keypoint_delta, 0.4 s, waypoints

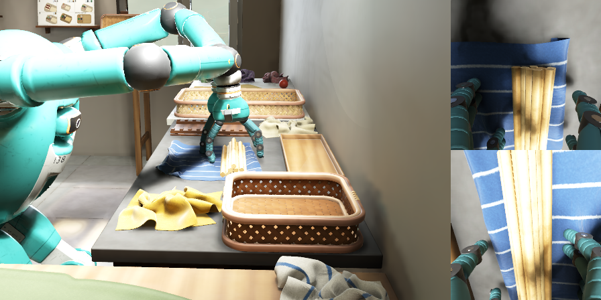R 26 368 1249, 11 99 -1, -99 11 5, 105, tips 0 -62 146, 12 60 147, -12 60 147. L 10 367 1339, 11 99 -1, 99 -11 -6, 126, tips 0 75 145, 12 -71 148, -12 -72 148. Base. Camera 391, 0 27 96, 100 0 0

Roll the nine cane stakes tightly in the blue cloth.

R485502501504499499495501499t500500500i500502500m500502500 L485502501501499500501501500t500500500i500498499m500498499 B500500500
